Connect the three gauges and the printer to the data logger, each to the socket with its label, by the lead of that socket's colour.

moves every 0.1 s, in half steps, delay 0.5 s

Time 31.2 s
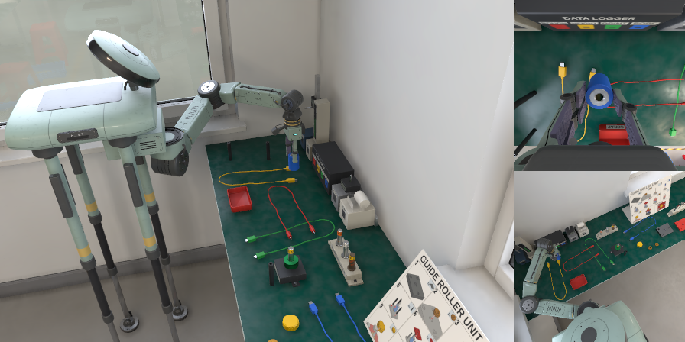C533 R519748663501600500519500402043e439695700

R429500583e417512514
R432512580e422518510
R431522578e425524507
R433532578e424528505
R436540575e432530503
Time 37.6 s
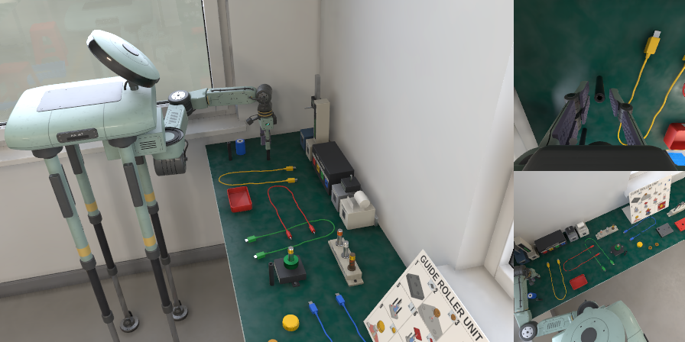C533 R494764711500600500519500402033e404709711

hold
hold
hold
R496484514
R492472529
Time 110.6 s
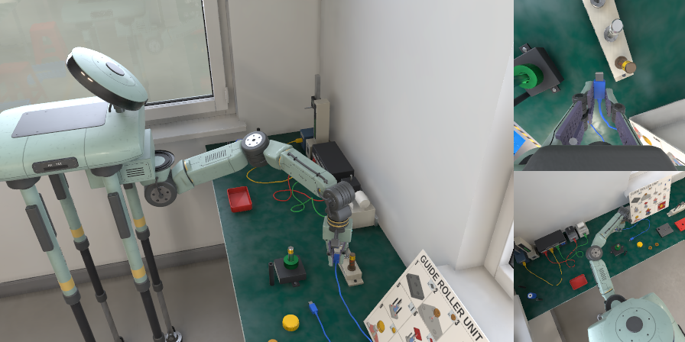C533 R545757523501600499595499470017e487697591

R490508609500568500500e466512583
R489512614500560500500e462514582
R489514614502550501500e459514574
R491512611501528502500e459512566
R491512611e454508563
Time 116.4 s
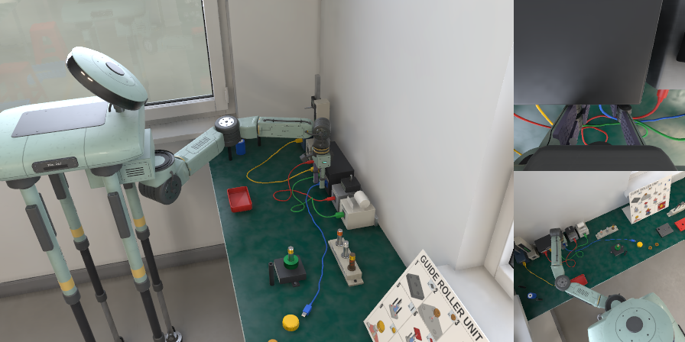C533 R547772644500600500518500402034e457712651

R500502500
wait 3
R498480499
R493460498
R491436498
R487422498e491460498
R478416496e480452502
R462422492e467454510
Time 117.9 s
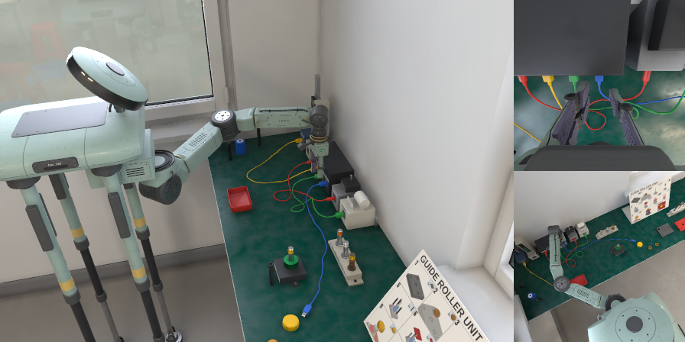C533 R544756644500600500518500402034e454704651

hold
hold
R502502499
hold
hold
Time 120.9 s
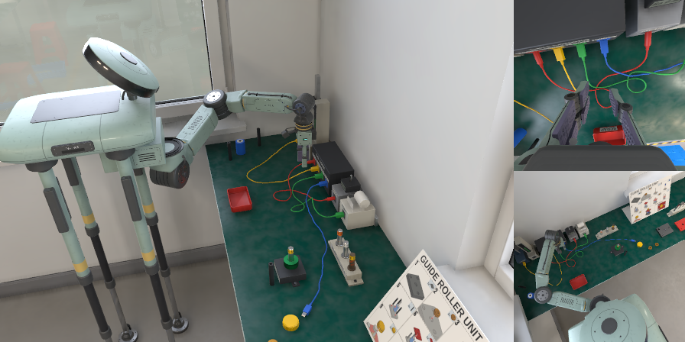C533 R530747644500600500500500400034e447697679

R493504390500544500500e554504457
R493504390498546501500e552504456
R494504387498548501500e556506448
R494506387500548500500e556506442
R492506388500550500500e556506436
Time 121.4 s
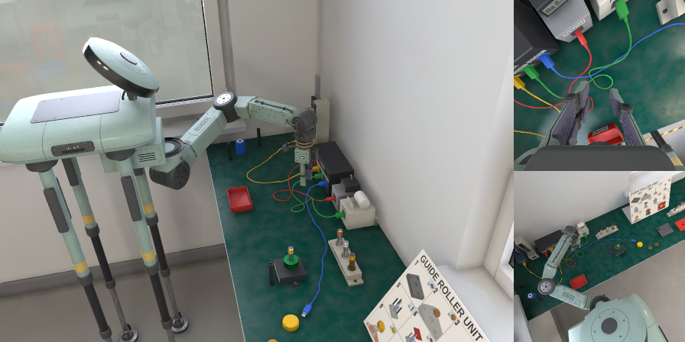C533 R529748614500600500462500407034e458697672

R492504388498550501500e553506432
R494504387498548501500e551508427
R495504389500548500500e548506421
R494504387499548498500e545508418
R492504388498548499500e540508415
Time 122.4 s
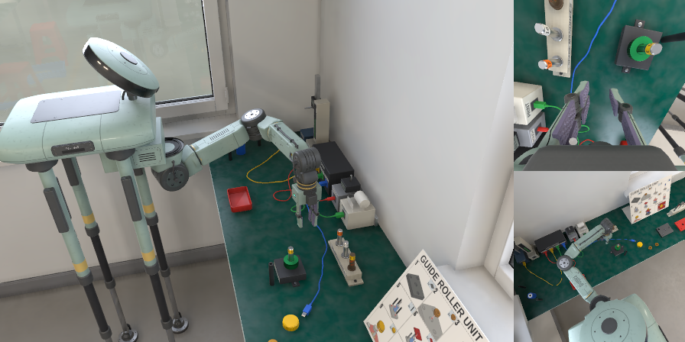C533 R525750555500600501405500470034e486699638

R493508392499542498500e508512398
R494520393499540498500e502516399
R495536397500538500500e497524403
R496558414498534501500e496532422
R498576430498530499500
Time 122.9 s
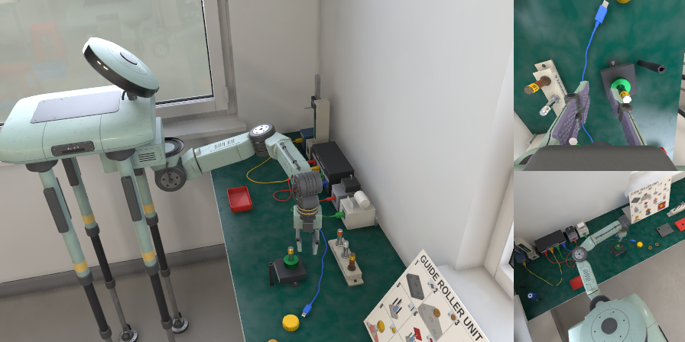C533 R523752525500600500401500510034e493701612

R499574454498518499500
R500560473499508498500
R501534489
hold
hold
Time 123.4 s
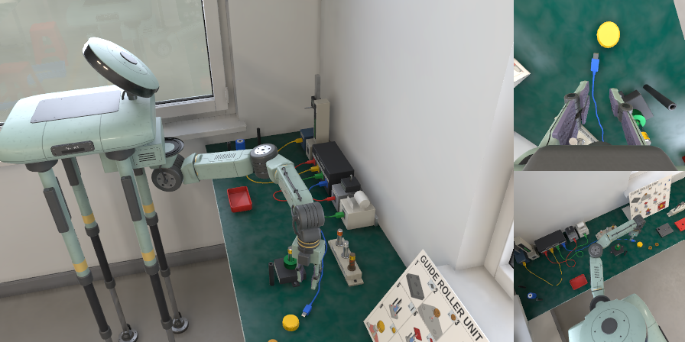C533 R521761500499600500410499544034e493707586

hold
R502514499500502500500
R502528501
R501538502500504500500
R501538502e502514506
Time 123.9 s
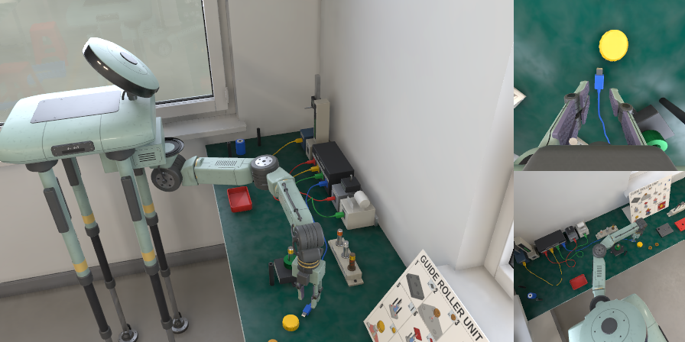C533 R521771494500600500413500549034e493714580

R500534500e501508502
R500524500e501508502
R500512500
hold
hold
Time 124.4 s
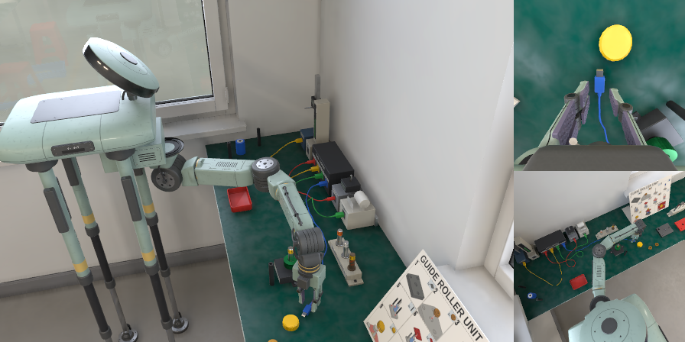C533 R521777495500600500414500551034e493717580

hold
hold
R500500500500500500466
hold
hold
hold
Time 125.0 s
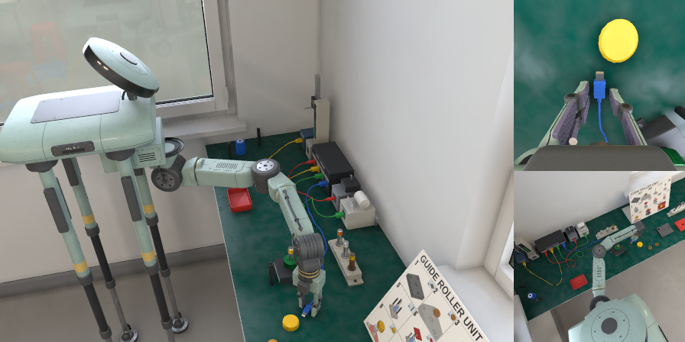C533 R521781495500600500414500551034e494718580

hold
hold
hold
hold
hold
hold
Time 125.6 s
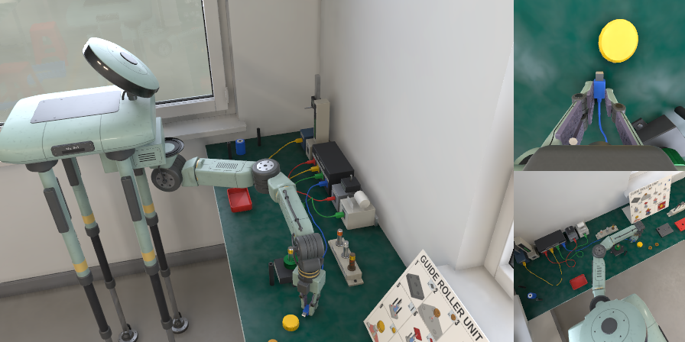C533 R521781495500600500414500551017e494718580

R501480512498498501500
R501456525498494501500
R504432543500476500500
R506418555502456499500e503452551
R506416565501444502500e501448560
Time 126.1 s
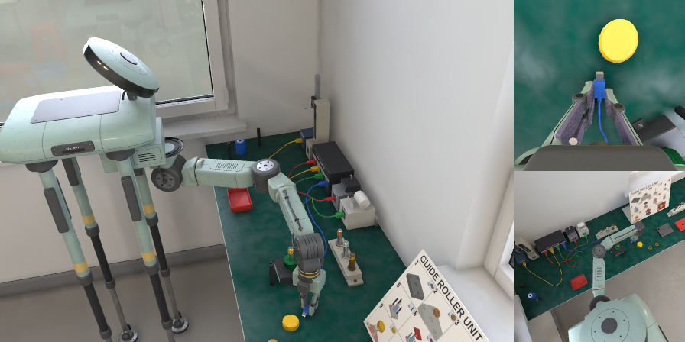C533 R521781495500600500414500551017e494718580

R505418574501438502500e499452567
R506430584501434502500e497458574
R507446588501434502500e493464577
R509462595501432502500e489468584
R508480598501432502500
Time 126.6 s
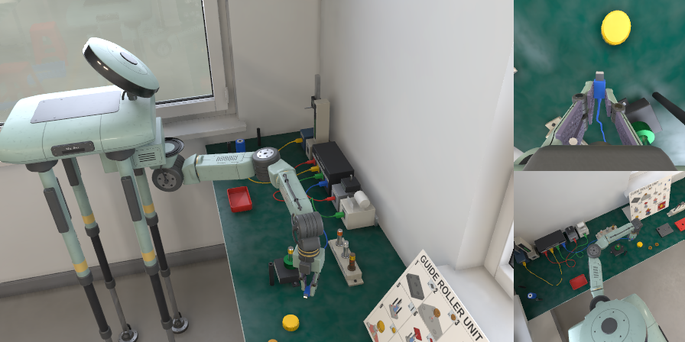C533 R522767504501600499405501531017e495712589

R506494600502430501500
R506502600502430501500
R506506598500432500500e475488585
R506504598500432500500e468484584
R503504601501430502500e463482582
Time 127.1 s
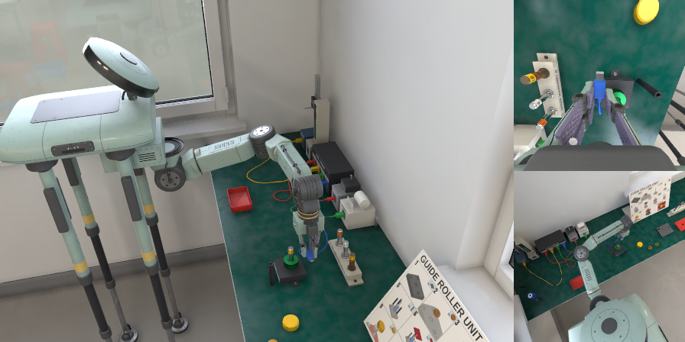C533 R524752527501600499404500472016e493701609

R502504599501432502500
R504504605501432502500
R502502608500434500500e451488575
R500502608500436500500e446486572
R501502610502440499500e445488568
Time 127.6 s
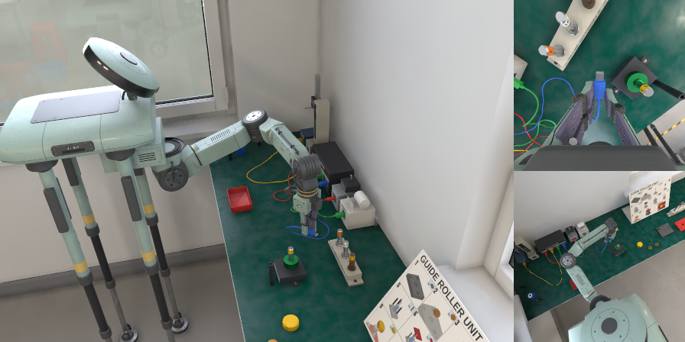C533 R525752553501600500439500421016e487698633

R501500610501448502500e445492562
R500502608501462502500e444496558
R501502610501478502500e444504556
R501502610502492499500e444508552
R500502608e445508547
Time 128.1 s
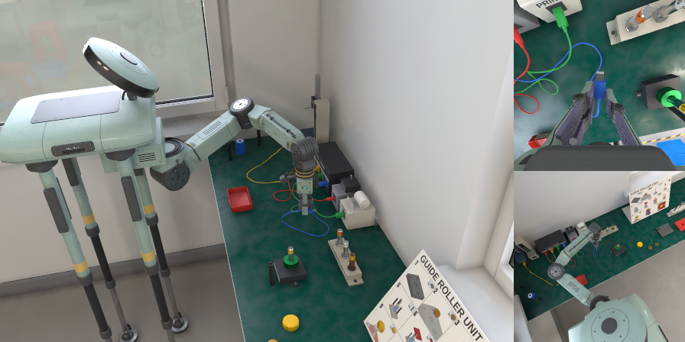C533 R526753581501600500496500400016e475695653

R500502608e448510542
R501500610e449510538
R501502610e451510533
R501502610e455510530
R500502608e460514526
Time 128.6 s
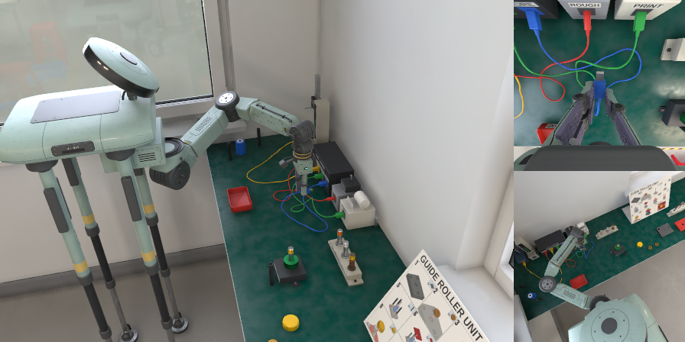C533 R526753610500600500519500402016e460695669

R500502608e463510521
R501502610e466510518
R500500613e471508515
R499502609e477510513
R500502608e482508509
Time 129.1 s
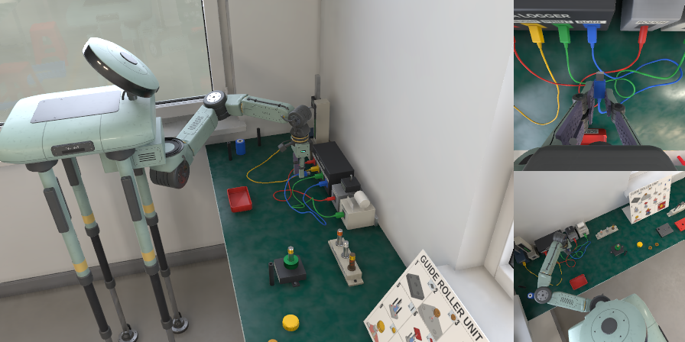C533 R526754639500600500519500402016e447698679

R501502610e488510508
R500506608e493512506
R500512608e499514504
R500522608e505518503
R502532599e511522501
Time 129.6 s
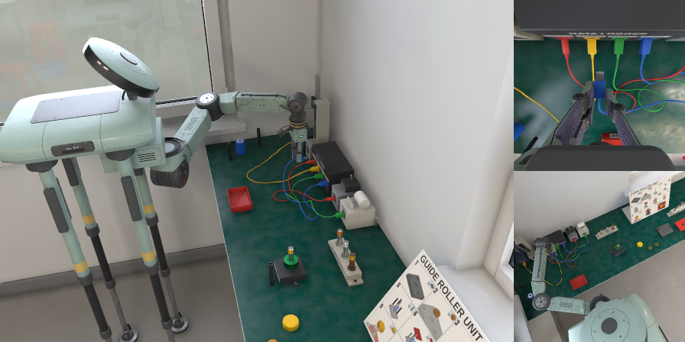C533 R526754668500600500519500402016e438701684

R503552589e515530502
R501566568
R502566541
R503552516
R502530501
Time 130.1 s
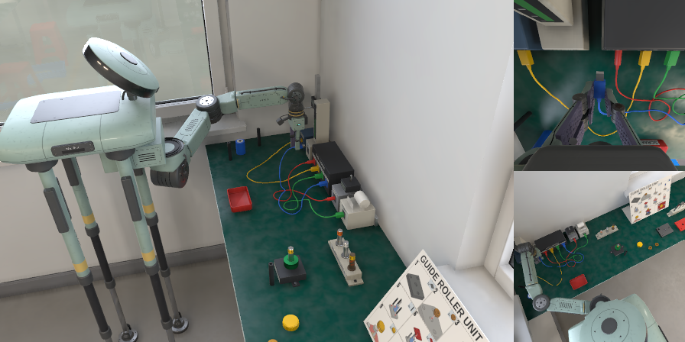C533 R526758697500600500519500402016e437705685

hold
hold
R502498499
hold
hold
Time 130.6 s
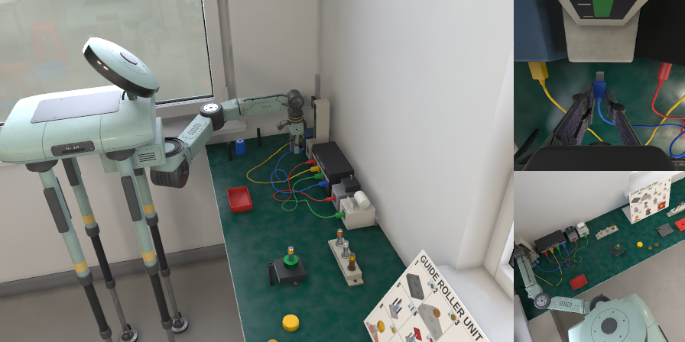C533 R527772709500600500519500402016e439713686

R511500501500498500500
R520500503
R524500503500498500500
R520500505
R518500505
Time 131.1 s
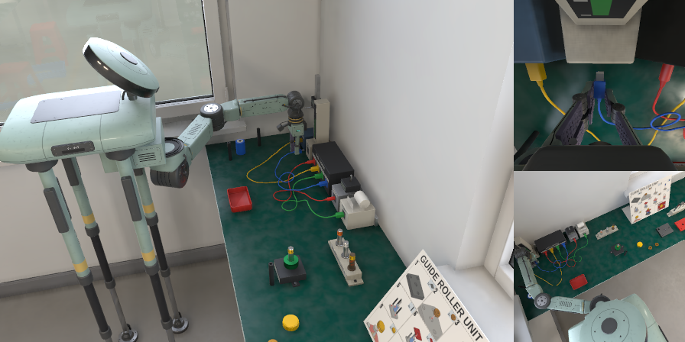C533 R527773709500600500519500402016e439714686

R520500503
R524500503
R524500505501500496500
R524500505502500493500
R522500504
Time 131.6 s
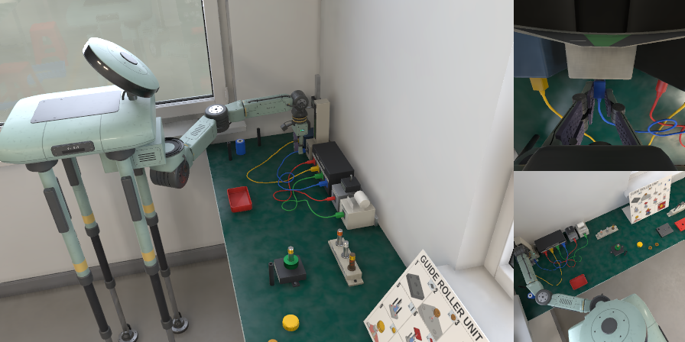C533 R531773710500600500521500402016e444715684

R522500504
R522500504502500493500
Re499494498
hold
hold
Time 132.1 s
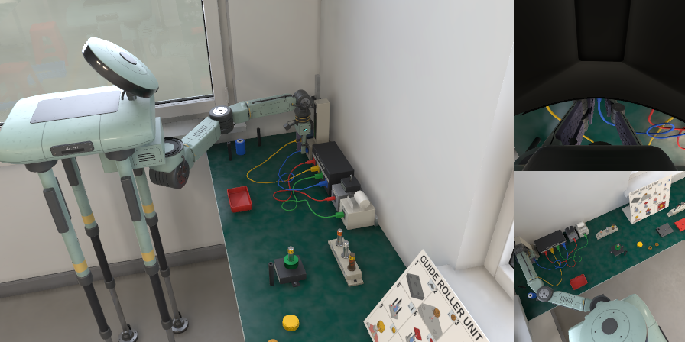C533 R534773711500600500521500402016e449716682

R513500502503500495500
R504500501503500497500
R502500499
R499500498
R499500498499502498500
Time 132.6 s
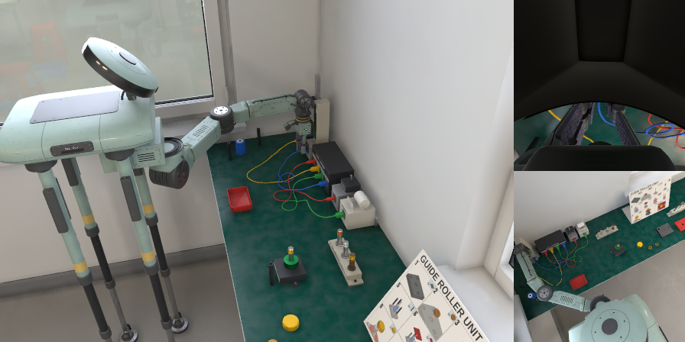C533 R534773711499600499521499402016e450715681

hold
hold
R500498500500500500517
hold
hold
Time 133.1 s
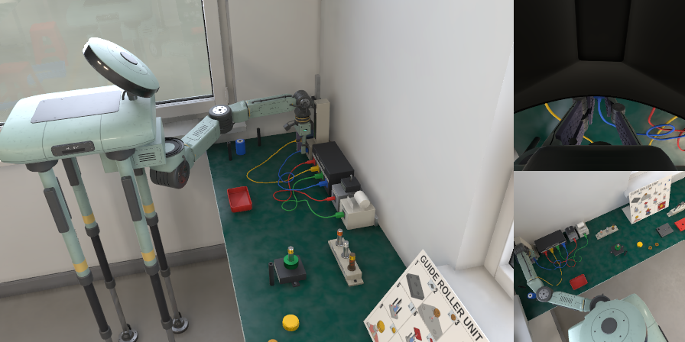C533 R534773710500600501521501402016e448715682

hold
hold
hold
hold
hold
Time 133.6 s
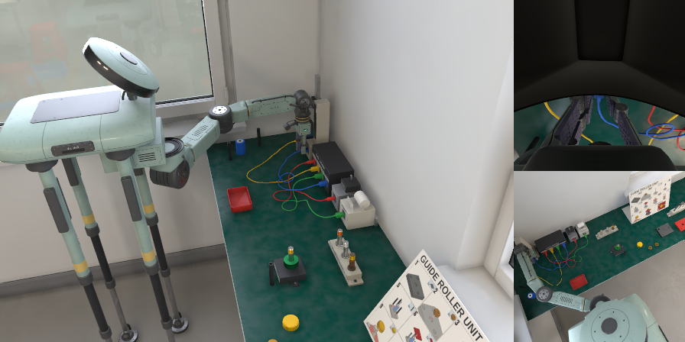C533 R534772710500600500521500402027e448715682

R490482501500500500528
R476462503500498500500
R447450511500480500500e445468520
R423456516498458501500e420464526
R403466524498440501500
R397476526500432500500
R394484529500426500500
R396486528498424501500e401484512
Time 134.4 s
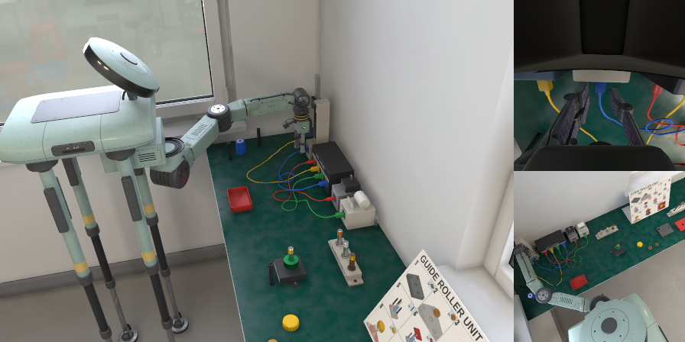C533 R532769711500600501522501402038e446713683

R394486529498422501500e408478506
R395486527498424501500e408478500
R395488527498424501500e411482495
R396486528498426501500e414482490
R396488528498432501500e419482486
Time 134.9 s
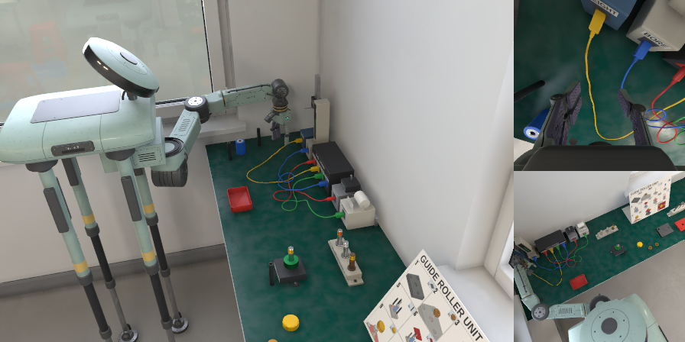C533 R508760717501600501567501426062e421706690

R402492527498442501500
R421504521499460502500
R442512515501476502500
R471510508501490502500
R490504503
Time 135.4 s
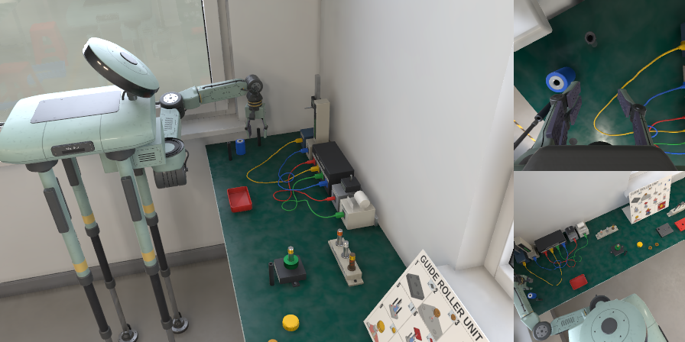C533 R481757724500600500599500486062e397701690

hold
R502500499500500500500
R500502500
R501516502
R501532502
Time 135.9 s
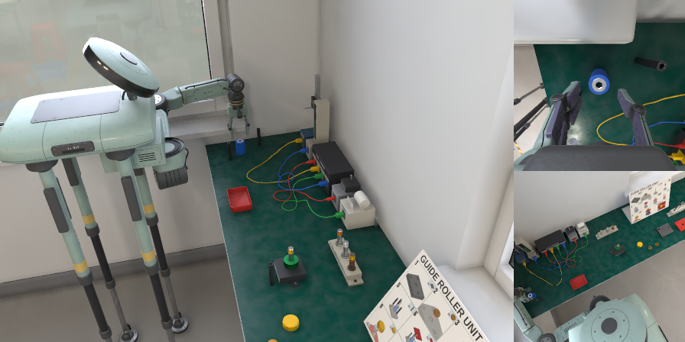C533 R462757729500600500598500519062e382700687

R501544502e499516504
R500546500e497516503
R500540500e497518503
R500528500e499514502
R500516500e498506501
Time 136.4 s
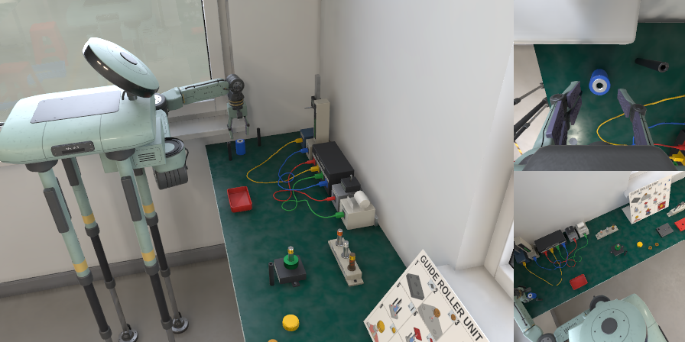C533 R462759729500600500598500519062e382701687

hold
hold
hold
R500500500500500500475
hold
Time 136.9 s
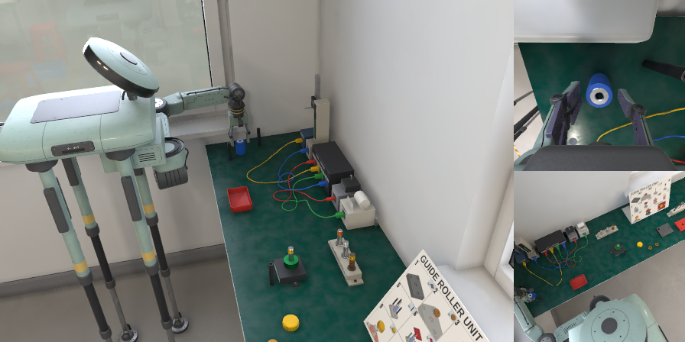C533 R462769729500600500598500519062e382705688

hold
hold
hold
hold
hold
hold
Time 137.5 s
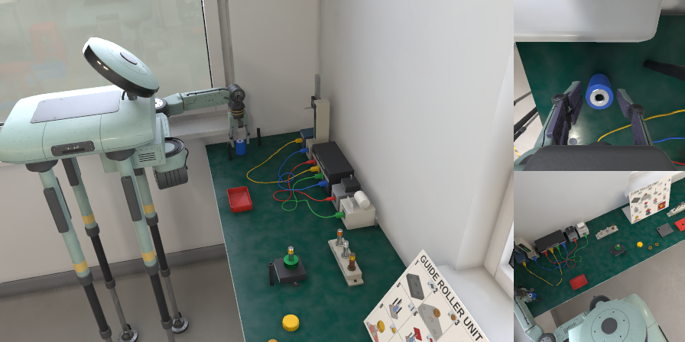C533 R462770729500600500598500519055e382705688

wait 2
R500476500
R500450500
R500420500
R501404498e509452489
R514400483e518446489
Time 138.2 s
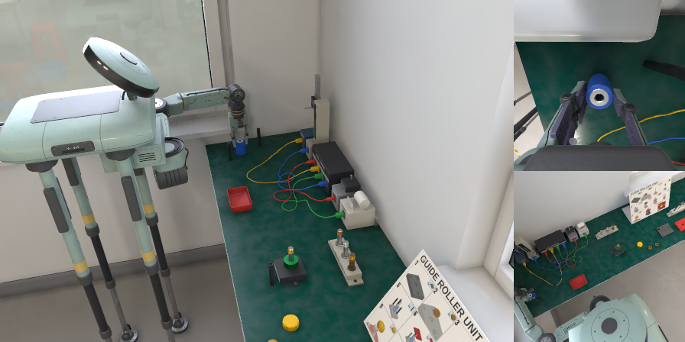C533 R462770729500600500598500519042e382705688

R529406464e522450489
R546430445e527462494
R560454428e532470495
R568476418e537478498
R569488415
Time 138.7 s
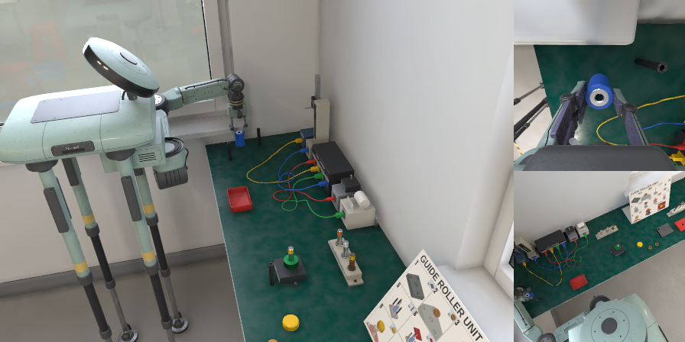C533 R462755729500600500598500519042e383699686

R569494415e545510512
R571498415
R571500415
R569500415
R569500415e562488497
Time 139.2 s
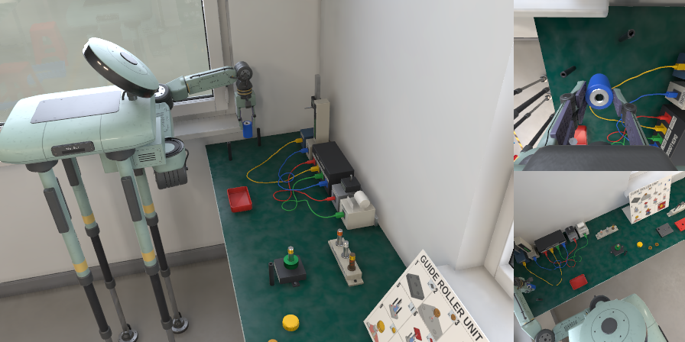C533 R475739714500600501598500519042e390689685

R570500417e565488494
R569498415e570506498
R570498413e579520500
R571500415e581516493
R569500415e580498481
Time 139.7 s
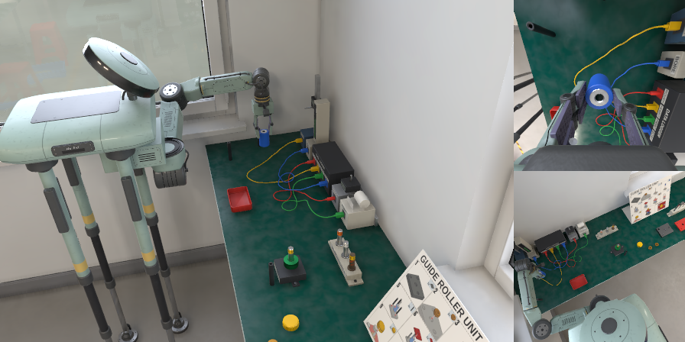C533 R493738691499600501598500519042e404690686

R569498415e578494475
R570498413499500498500e581494470
R568506418e578498467
R568512418e579504464
R566526420e577510463
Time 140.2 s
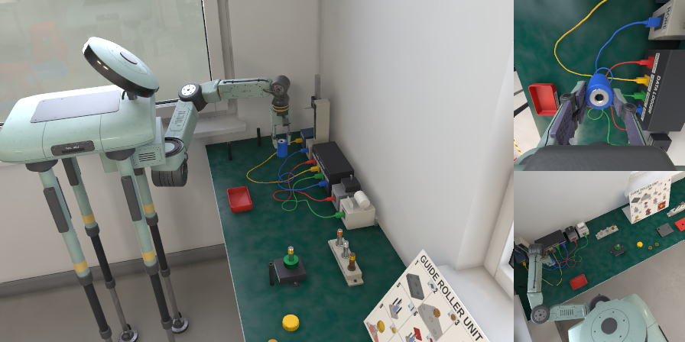C533 R512738669499600500598500519042e424691685

R560544426e569514465
R544570445
R526588467
R511596488
R503592497e505542511
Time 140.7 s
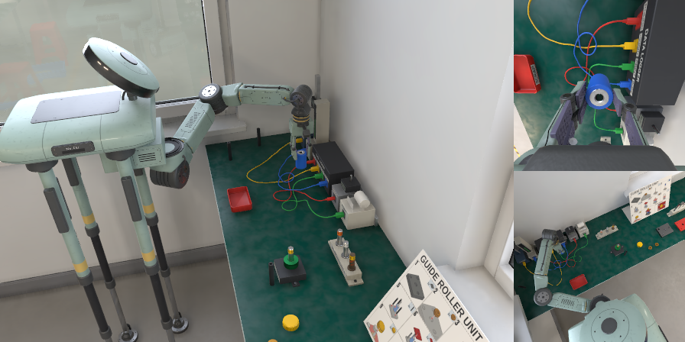C533 R530740646499600500598501519042e446690676

R498572501e501532510
R498544501e500518506
R501520502e501508502
R500506500
hold
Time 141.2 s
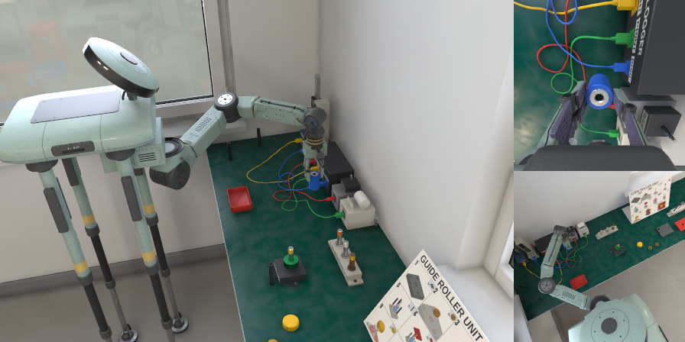C533 R540758634500600500598500519042e458699672

hold
R498500501500500500519
hold
hold
hold
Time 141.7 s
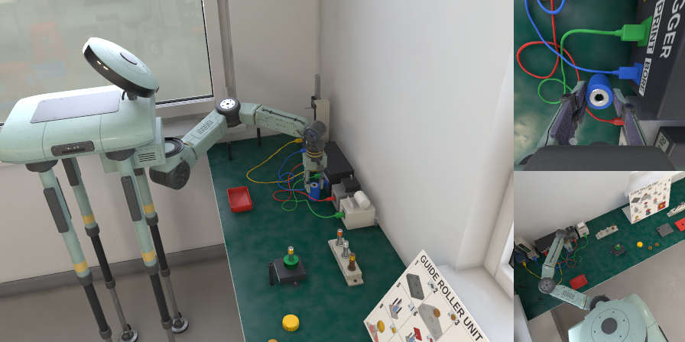C533 R540770634500600500598500519042e459703673

hold
hold
hold
hold
R500480500
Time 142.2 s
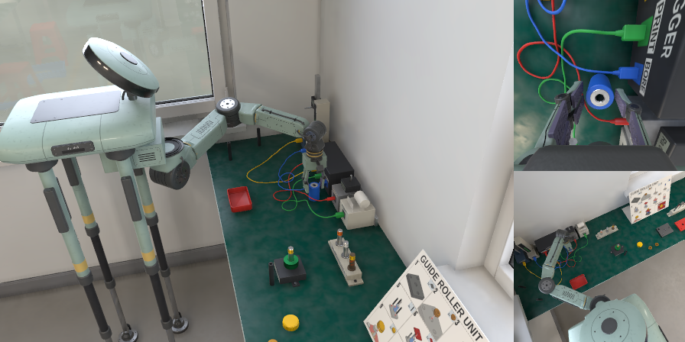C533 R540770634500600500598500519057e458703673

R500460500
R500444500
R502444499
R501464502e498480494
R500486500e499488496
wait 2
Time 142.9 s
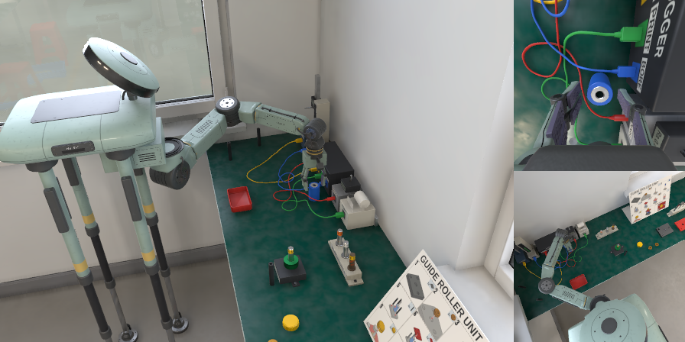C533 R540766634500600500598500519062e458702673

R489500520500498500472
R479498542
R466498568498496501500
R459496581498496501500e439494534
R452496593500494500500
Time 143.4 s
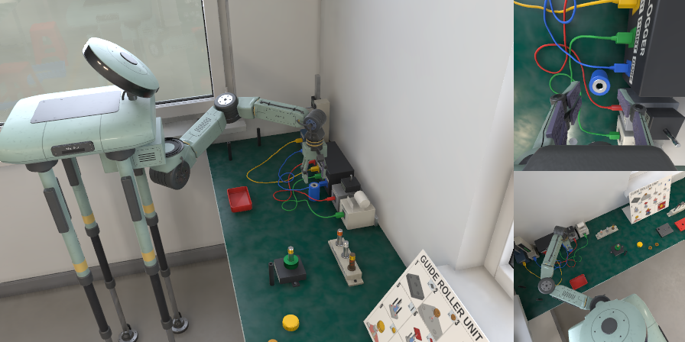C533 R540758634500600500598500519062e458698672

R450496594500494500500
R452498593500494500500
R451498596501492502500e438500524
R451498596501492502500e441498519
R453496595500492500500e442500517
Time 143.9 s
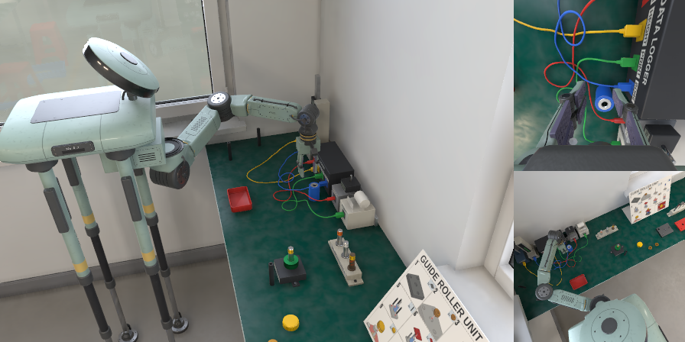C533 R533757647500600500598500522041e448698678

R451496598500492500500e444502514
R451496596500492500500e450504513
R451498596502492501500e453504510
R451498596502492501500e459504508
R451496596500492500500e462504507
